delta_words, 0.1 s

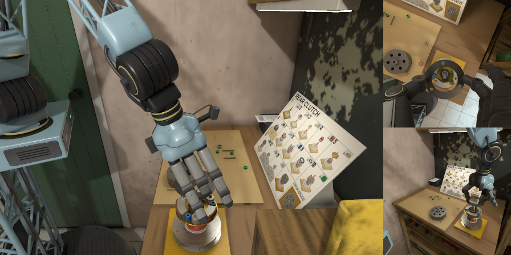R 1 355 430, 29 95 10, 33 0 -95, 70, tips 0 -48 174, 30 95 176, 0 45 176, -30 102 174. Camera 570, -2 46 89, 100 4 0

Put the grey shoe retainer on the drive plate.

R down 20 tipaway 0 close 15t500508499i500500500m500486498r500506496
